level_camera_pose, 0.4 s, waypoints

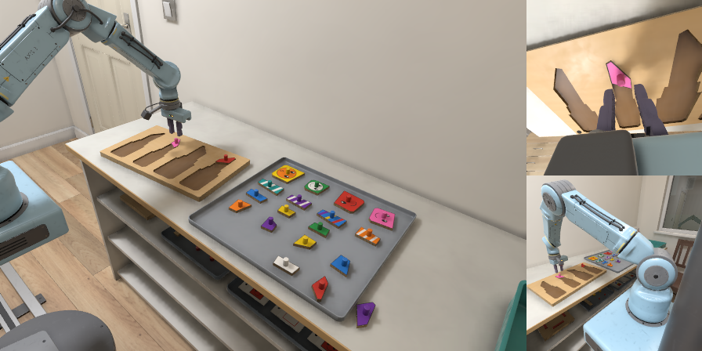R -299 565 1130, 1 100 0, 85 -1 -53, 26. Base. Camera 637, 2 55 83, 100 -4 0
R425641532501600500585499447026 B500500500

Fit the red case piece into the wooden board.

R425641532500600500585500447026 B500457500
